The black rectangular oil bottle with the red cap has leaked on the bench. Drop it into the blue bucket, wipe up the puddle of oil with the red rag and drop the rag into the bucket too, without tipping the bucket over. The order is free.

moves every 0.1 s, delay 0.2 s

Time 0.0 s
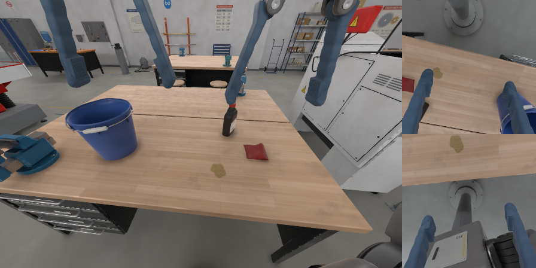C538 R532524306500600500600500496124e607495300 L473516306500600500400500504124e405483268

hold
R500504506501501500500 L500501502500498500500
R500511514504502499500 L499502505500494500500
R500521527507503498500 L499504509499488499500
R499531540511505497500 L498506513499483499500
R499539550513506496500 L497508516498479498500
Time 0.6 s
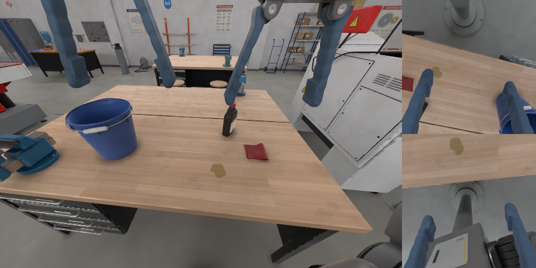C538 R532525308500600502600500495124e607496300 L473517306500600500400500501124e406483268

R499543556515507495500 L497509518498477498500
R499545558516507495500 L497509518498476498500
R499545558516508495500 L497509518498475498500
R499545558516508496500 L497509518499475498500
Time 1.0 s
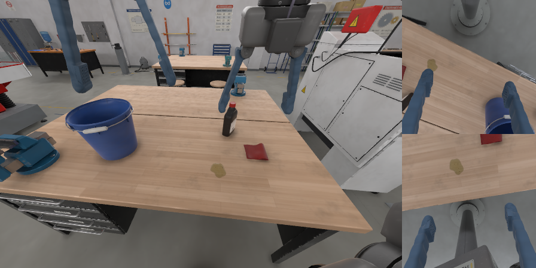C538 R532537323505599515599496488124e607500304 L472519311502600498402502479124e405485270

R499545559516508496500 L497509519499475498500
R499545559517507496500 L497508519499475498500
R499545559517507495500 L497509519498475498500
R499545559517507495500 L497509519498475498500
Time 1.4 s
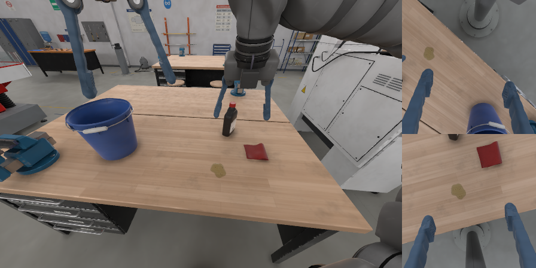C538 R529552340512595530598494479124e603505309 L468522315505600498412503453124e402487272

R499545559517507495500 L497509519498475498500
R499545559517507496500e483523524 L496509519499475498500
R499545558517507496500 L497509519499475498500
R499545558517507496500 L497509519499475498500
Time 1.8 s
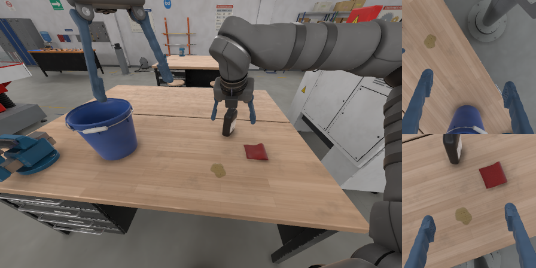C538 R532566360521587544595493470124e601510316 L470524323508600497428503431124e404490276

R499545558517507495500 L497509519498475498500
R499544559517507495500e471520522 L497509519498475498500
R499544559517507495500e467516520 L497509519498476498500
R499544559517507496500e462513518 L497509519499476498500
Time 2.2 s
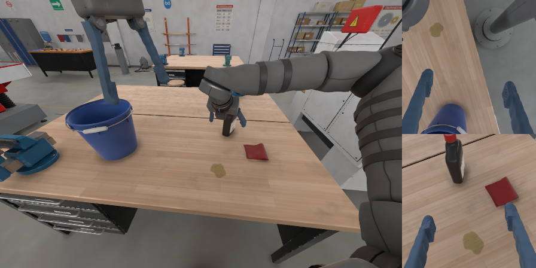C538 R532580378529577556592494461124e595517324 L469527329510599498449503414124e403492279

R500544558517507496500 L497508519499475498500
R502544558516507496500 L497508519499475498500
R506543558516507496500 L497509520499475498500
R511543557513505497500 L497509519498476498500
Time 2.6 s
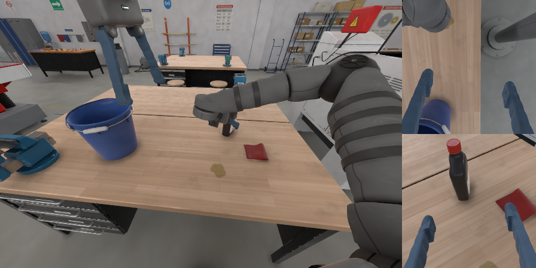C538 R532594396538565566588497452124e584522330 L468530335513599499474502403124e403495282

R515541555 L496509519499476498500
R518536548504501499500 L497508516499479498500
R518529539 L498506513499482498500
R514519526 L498504509499488499500
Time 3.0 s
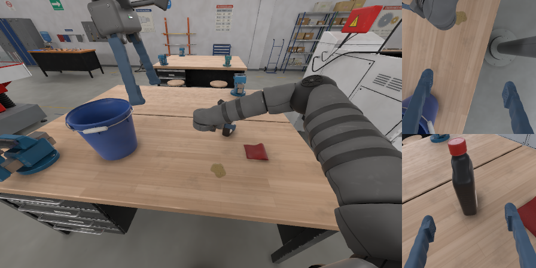C538 R532611416543555572586500449124e573537339 L466537342515599501503501400124e403502284

L499502505
R504504506
hold
hold
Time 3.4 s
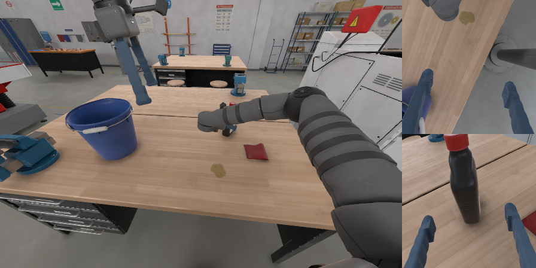C538 R536613421544554571585500447124e571541336 L464534342516599502514500401124e400499284

R501501502
R505506508
R510512517
R517521529
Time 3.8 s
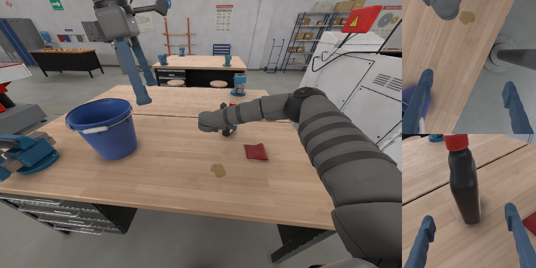C538 R539613423544554571585500447124e574541337 L467534344516599502514500401124e403499286

R522527539
R524531542
R524530540
R521526534e491525502
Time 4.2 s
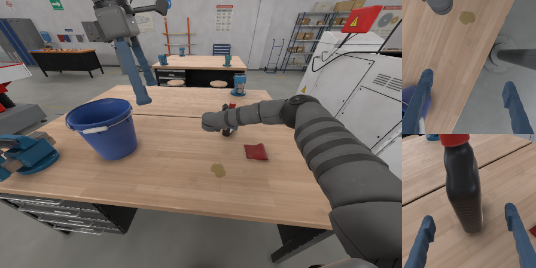C538 R544620431545555571585500447124e574546338 L467534344516599502514500401124e403499286

R518521528e491520501
R511514519
hold
hold
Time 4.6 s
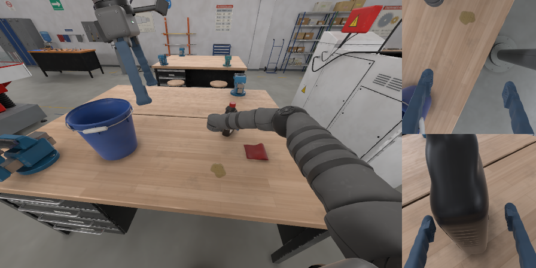C538 R548630439545554571585500447124e568558336 L464536341516599502515500401124e400501282

hold
hold
R500500500500500500460 L501501504501496499481
R500498500500500500460 L503503508501492499500
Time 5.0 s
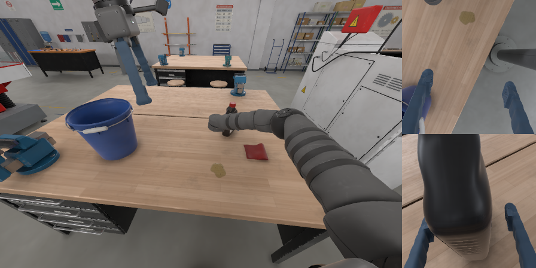C538 R549633446543554572586500449124e569561342 L465538344516599502516500401124e402503285

R500489500500500500460 L506505513501485499500
R499476500 L508506517502481499500
R496459497500500500460 L509507520502477499500
R490447492500499500460 L509508522502476498500
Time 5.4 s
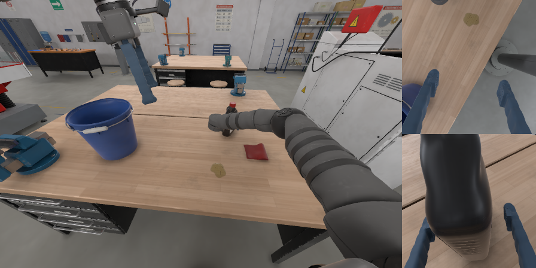C538 R548632446543554572586500449110e569561342 L466539347516599505525500403105e403504286

R478444483500495500460 L509508523502475498500
R467449474500491500460 L510508522502475498500
R455460465500487500490 L510507522503475499500
R447472460500485500490 L510508522503475499500
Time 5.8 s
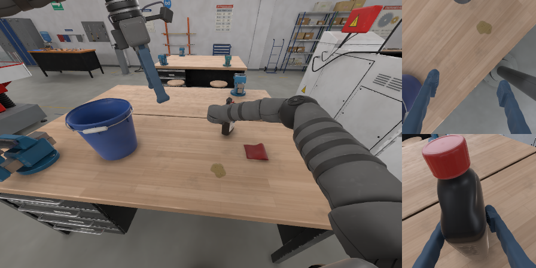C538 R545615438542554573587500450057e570549336 L468540350516598510548501412105e403504286

R442482457500485500490 L510509523502475498500
R440487455501485500500 L509508523502475498500
R440489454501485500500 L509508522502475498500
R440490454500484500500 L510508522503475499500
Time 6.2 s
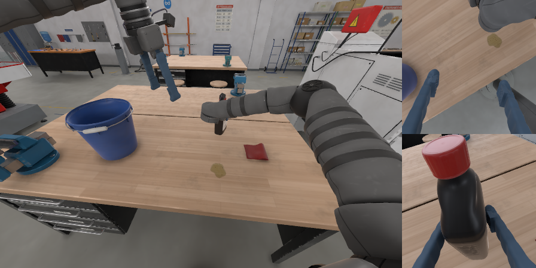C538 R529606426530555578593500464056e573538334 L471542357514598517570502429105e406505289

R440490454500484500500e488487498 L510508522503475499500
R439490454500484500500 L509508522503475498500
R439490454500484500500 L509508522503475498500
R439491453500485500500 L509508522502475498500
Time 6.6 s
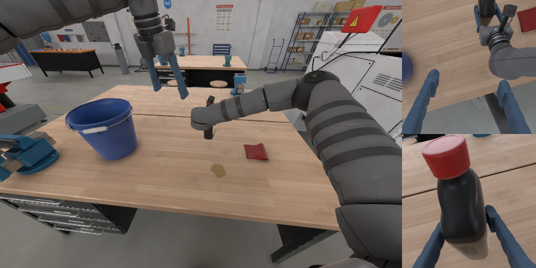C538 R510603412517554582598500480056e571532333 L474545364510597522587502451105e411506292

R441491454500485500500 L509508522502475499500
R444491456500485500500 L509508522502475499500
R452492463500487500500 L509508522503475499500
R463494471500490500500 L509508521503476499500
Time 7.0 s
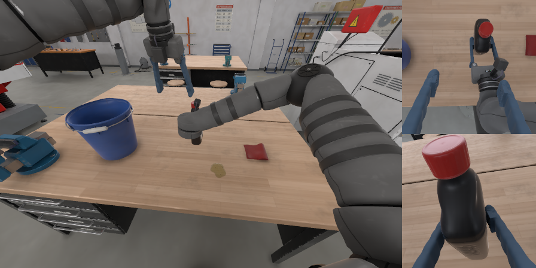C538 R491601397503554584600500496056e564529332 L477547371505596526597501476105e418508295

R477496482 L508507518502480499500
R488497491 L506505514502484499500
hold
hold
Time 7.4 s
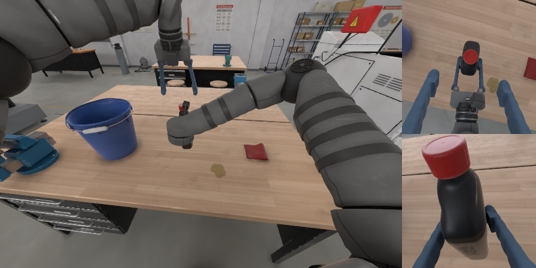C538 R480597390495554584600500506056e559524333 L480548379499596528600501501105e426507299

hold
L500500501
hold
hold
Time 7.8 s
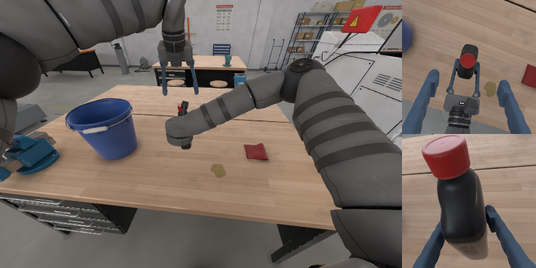C538 R479597390494554584600500507056e558524333 L480548380498596529600500507105e429507300

L500508504
L500517508
L499531515
L498542520
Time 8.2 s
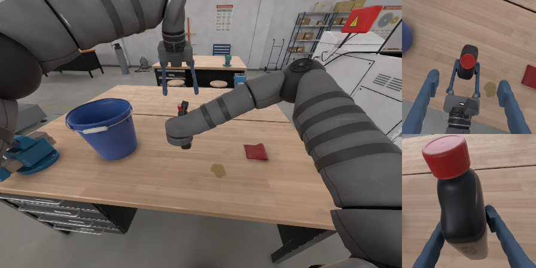C538 R479599388494554584600500507056e558526332 L480551379498595530600500507105e429510299

L498550523
L498555523
L498556522
L498555520
